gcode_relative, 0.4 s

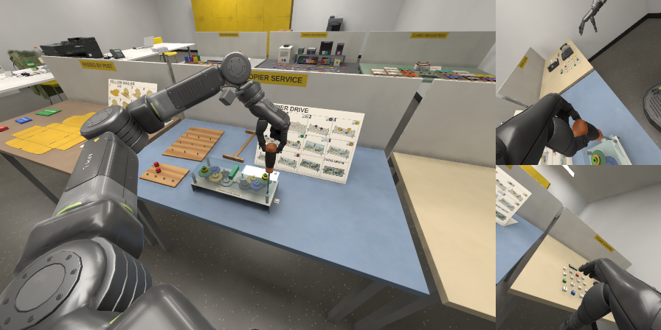R 406 -412 222, 42 2 -91, 91 4 42, 96, tips 15 -12 123, 21 106 124, 4 106 125, -13 107 122, -28 104 102. L 463 261 290, 0 0 -100, -34 94 0, 12, tips 16 -26 124, 16 -61 125, 7 -45 62, -11 -43 56, -22 -42 51. Base. Head 37 38. Camera 81 51 590, 60 47 -64, 60 -80 -3

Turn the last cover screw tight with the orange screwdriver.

T1 G91 G1 X-0.1 Y0.1 Z0.1
T2 G91 G1 X-0.4 Y0.1 Z3.9 A0.2 B-0.2 C3.9 S0.0
